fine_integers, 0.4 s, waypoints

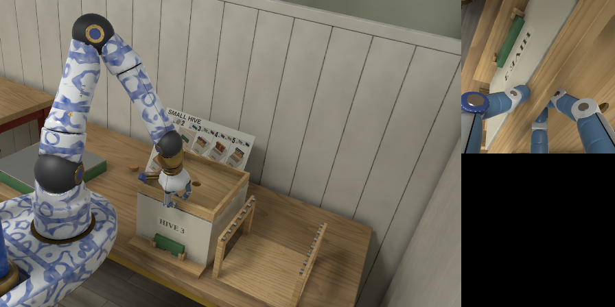R 369 -138 945, 32 5 -95, 94 13 32, 6, tips 0 -18 145, 5 5 146, -5 5 146. Base. Camera -468 -742 1714, 77 41 -49, 53 -84 14
36856,-13832,94498,19139,21905,3684,598,0,-1806,14543,532,524,14630,-515,535,14613,0,0,0

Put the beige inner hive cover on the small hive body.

36768,-13846,94080,19102,21870,3733,1618,0,282,13451,-1977,-1140,12424,1940,-1129,12400,-12,-4,-2
